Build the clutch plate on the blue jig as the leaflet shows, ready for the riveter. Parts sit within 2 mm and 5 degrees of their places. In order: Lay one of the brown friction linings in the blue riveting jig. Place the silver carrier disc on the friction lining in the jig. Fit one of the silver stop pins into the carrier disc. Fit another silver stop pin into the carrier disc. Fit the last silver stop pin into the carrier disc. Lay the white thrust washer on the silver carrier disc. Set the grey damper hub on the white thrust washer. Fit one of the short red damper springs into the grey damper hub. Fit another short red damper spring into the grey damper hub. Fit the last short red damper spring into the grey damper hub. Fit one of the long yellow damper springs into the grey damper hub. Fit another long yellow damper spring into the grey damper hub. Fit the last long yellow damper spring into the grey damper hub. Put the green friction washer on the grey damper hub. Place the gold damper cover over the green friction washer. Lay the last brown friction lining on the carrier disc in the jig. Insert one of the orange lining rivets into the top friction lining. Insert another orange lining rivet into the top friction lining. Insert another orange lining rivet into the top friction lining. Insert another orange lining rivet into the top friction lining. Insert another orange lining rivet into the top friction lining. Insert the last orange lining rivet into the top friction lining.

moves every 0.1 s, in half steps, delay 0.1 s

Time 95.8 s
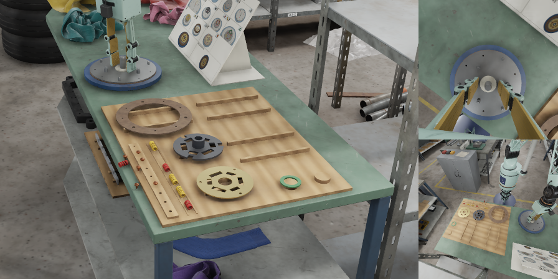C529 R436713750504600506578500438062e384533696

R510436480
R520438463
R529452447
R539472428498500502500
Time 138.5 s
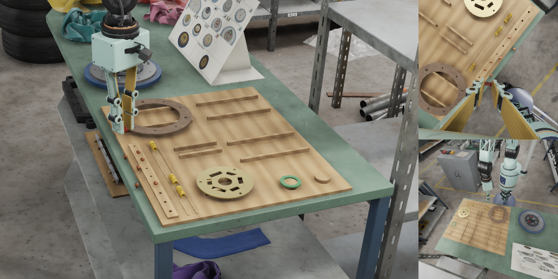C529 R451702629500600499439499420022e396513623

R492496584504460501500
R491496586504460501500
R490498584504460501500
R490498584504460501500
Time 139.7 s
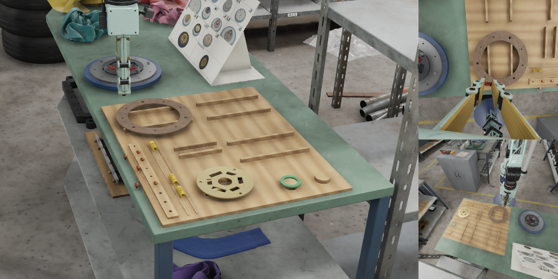C529 R445700681500600499522499402022e389515655

R492496584502460500500
R492498584502460500500
R492498584502460500500
R490498582504460501500
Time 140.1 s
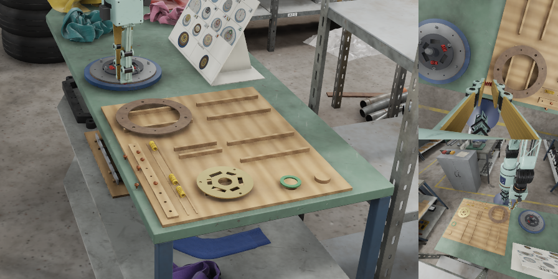C529 R444699698500600499549499413022e387517665

R490498584504462501500
R490498584504460501500
R492498584502460500500
R492496584502460500500
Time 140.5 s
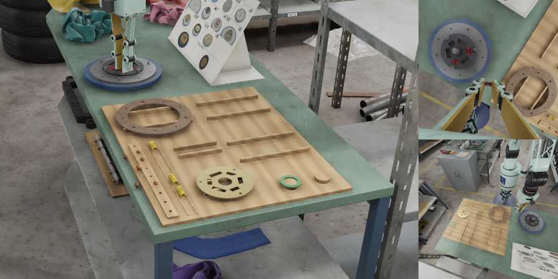C529 R441699715500600499572499431022e385519674

R492498584502460500500
R490498584504460501500
R492498582504460501500
R492496584504460501500
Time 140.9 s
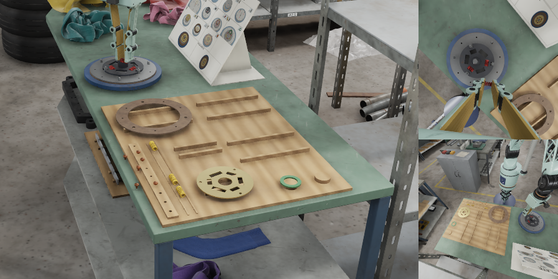C529 R440698733500600498589499454022e383523684

R492498584504460501500
R490498582502462498500
R492500574502466498500
R491506564502470498500
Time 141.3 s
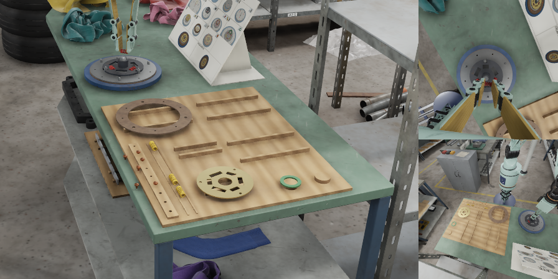C529 R438697750500600499598500482022e381528693

R495524546504478501500
R497540528504486501500
R500548512
R499540504
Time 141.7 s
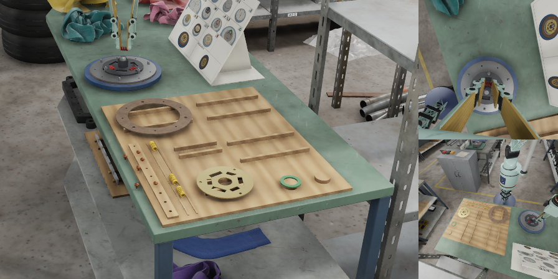C529 R437702760500600499600500498022e381533700

R500522500502500498500
hold
hold
hold
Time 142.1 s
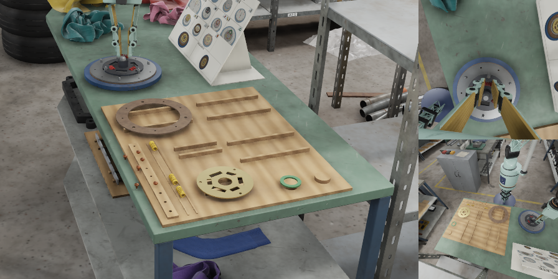C529 R437707761500600500600500499022e383536701

hold
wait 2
R498508498500502500500
R498518498
R498522500500502500500
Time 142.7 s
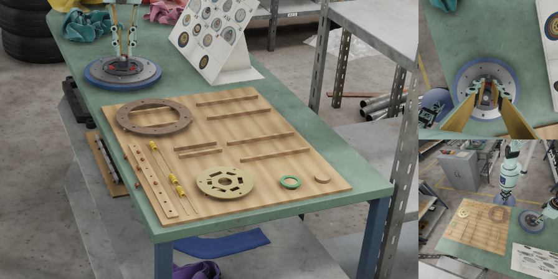C529 R437707761500600500600500499022e383536701

R500518500
R500512500
R500510500
R500506500
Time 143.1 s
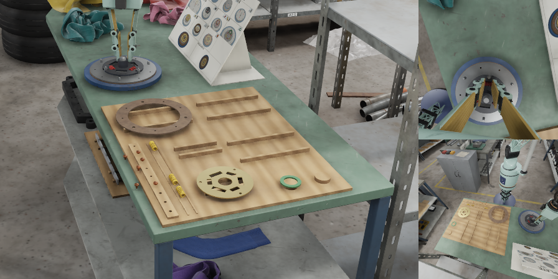C529 R437712761500600500600500498022e384538703

hold
hold
R500500500500500500510
R500500500500500500506
hold
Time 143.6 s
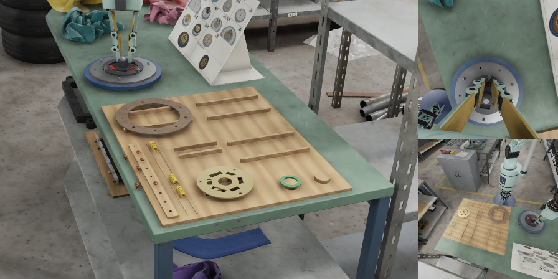C529 R437712761500600500600500498022e384539703

hold
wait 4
R500486500500500500515
R500470498
R502448488500502500500
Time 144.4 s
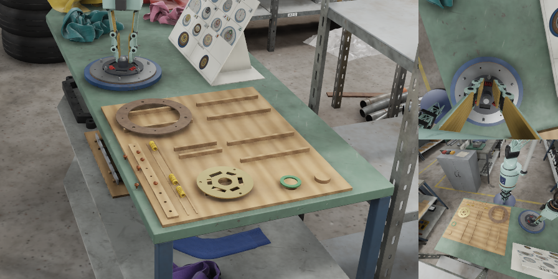C529 R437711761500600500600500498028e384538703

R507438477500506500500
R515444456500510500500
R521460437500512502500
R527482416500516502500
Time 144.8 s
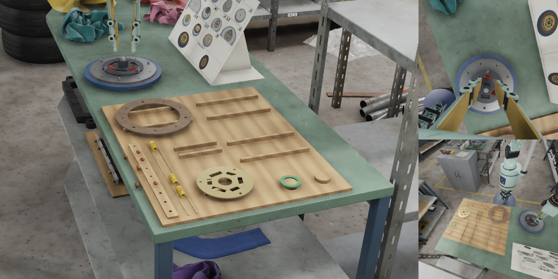C529 R438700756501600501600499494043e381530696

R532494402498520502500
R533502394498522502500
R534504392498522502500
R534502391498522500500
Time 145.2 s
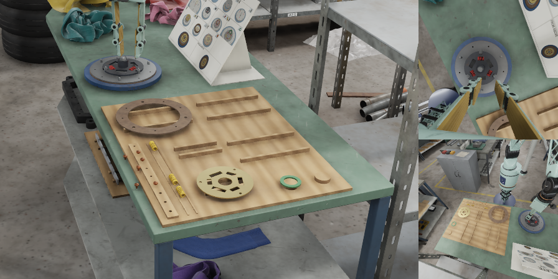C529 R444698737500600501598500481043e385525684

R534504391498522500500
R534504392496522499500
R534502391496522499500
R535502393496522499500
